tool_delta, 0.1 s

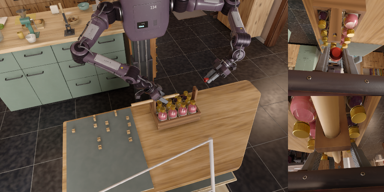R 78 896 863, 62 77 17, -26 0 97, 58. L 339 818 929, -69 70 -18, 26 1 -96, 25. Base. Camera 1070, -3 71 70, 100 5 0

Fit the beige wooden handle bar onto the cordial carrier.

R501500500500500500460 L500500500500500500475 B500500500
